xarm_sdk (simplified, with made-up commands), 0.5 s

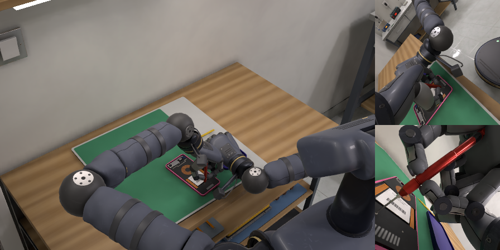R 597 5 835, 77 -5 -64, 62 31 73, 0, tips 35 65 102, 21 42 64, 5 40 64, -10 38 59, -22 38 55. L 471 78 850, 0 15 -99, -3 99 15, 0, tips 18 -37 107, 19 -57 108, 6 -45 62, -10 -43 56, -22 -42 51. Base. Camera -283 470 1796, 69 -31 -66, -39 -92 2
right.set_servo_cartesian([597.1, 4.8, 835.1, 131.3, 15.3, 99.6])
right.set_gripper_position(0)
right.move_thumb(34.8, 65.2, 101.9)
right.move_index(20.7, 41.7, 64.0)
right.move_middle(5.4, 40.0, 64.2)
right.move_ring(-9.9, 38.0, 59.0)
right.move_little(-22.1, 37.8, 54.9)
left.set_servo_cartesian([470.8, 78.0, 849.9, 171.1, 0.3, -178.2])
left.set_gripper_position(0)
left.move_thumb(18.2, -36.6, 106.5)
left.move_index(19.1, -56.8, 107.5)
left.move_middle(6.3, -45.2, 62.3)
left.move_ring(-9.9, -42.8, 56.4)
left.move_little(-21.6, -41.5, 51.3)
base.move(0.0, 0.0, 0.0)

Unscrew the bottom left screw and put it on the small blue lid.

right.set_servo_cartesian([597.5, 5.0, 834.8, 131.3, 15.3, 99.6])
right.move_thumb(34.3, 65.5, 101.7)
right.move_index(20.6, 41.7, 64.5)
right.move_middle(5.4, 39.7, 64.3)
right.move_ring(-9.9, 38.0, 58.9)
right.move_little(-21.8, 37.4, 55.0)
left.set_servo_cartesian([471.2, 78.8, 847.8, 170.6, 0.2, -174.3])
left.move_thumb(19.0, -43.7, 103.2)
left.move_index(19.6, -52.0, 105.5)
left.move_ring(-10.0, -42.9, 56.5)
left.move_little(-21.3, -41.6, 51.4)
